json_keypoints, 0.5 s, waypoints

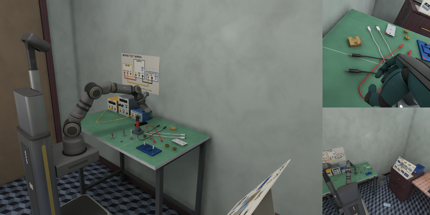R 554 -180 77, 41 12 -91, -28 -93 -24, 9, tips 14 24 91, 15 54 91, 5 36 62. Base. Camera -565 -1289 649, 71 64 -30, 67 -74 2
{"arm": {"points": [505.0, -194.6, 185.6, 557.6, -167.1, 80.3, 549.7, -193.6, 73.3], "thumb": [14.2, 24.2, 90.5], "index": [14.6, 54.3, 91.3], "middle": [5.1, 36.4, 62.3]}, "base": [0.0, 0.0, 0.000]}

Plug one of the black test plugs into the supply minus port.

{"arm": {"points": [524.0, -138.1, 140.5, 569.5, -149.2, 29.1, 554.5, -173.4, 29.0], "thumb": [14.2, 24.9, 90.0], "index": [14.3, 54.0, 91.3], "middle": [4.7, 36.4, 61.9]}, "base": [0.0, -0.1, 0.000]}
